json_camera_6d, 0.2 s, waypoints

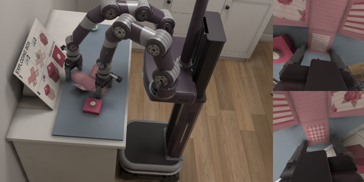R -355 -104 1743, -10 64 76, -55 60 -58, 85. L -179 -4 1680, -8 65 76, 55 -60 58, 85. Base. Camera 1315, 9 -64 -76
{"right": {"position": [-0.355, -0.104, 1.743], "rotation": [0.830, 0.475, -0.293, -0.549, 0.600, -0.581], "gripper": 0.085}, "left": {"position": [-0.179, -0.004, 1.680], "rotation": [-0.834, -0.460, 0.305, 0.546, -0.605, 0.580], "gripper": 0.085}, "base": [0.000, 0.000, 0.000]}

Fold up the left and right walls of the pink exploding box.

{"right": {"position": [-0.356, -0.101, 1.746], "rotation": [0.829, 0.477, -0.292, -0.549, 0.599, -0.583], "gripper": 0.085}, "left": {"position": [-0.179, -0.001, 1.683], "rotation": [-0.833, -0.464, 0.302, 0.546, -0.604, 0.580], "gripper": 0.085}, "base": [0.000, 0.000, 0.000]}
